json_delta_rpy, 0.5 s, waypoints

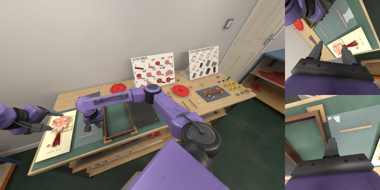R 510 -54 56, 0 0 -100, 40 91 0, 0. L 557 91 226, 29 -34 -89, -22 88 -41, 61. Base. Head -43 45. Camera 110 -57 623, 52 -48 -71, -68 -73 0

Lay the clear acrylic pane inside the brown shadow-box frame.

{"right": {"position": {"x": 0.5, "y": 0.5, "z": -0.3}, "rotation": {"roll": -0.3, "pitch": 0.3, "yaw": 0.3}}, "left": {"position": {"x": -27.8, "y": -15.1, "z": -70.0}, "rotation": {"roll": -20.7, "pitch": -10.2, "yaw": 16.3}, "grip": 0.57}, "head": {"pan": 0.1, "tilt": 0.0}}
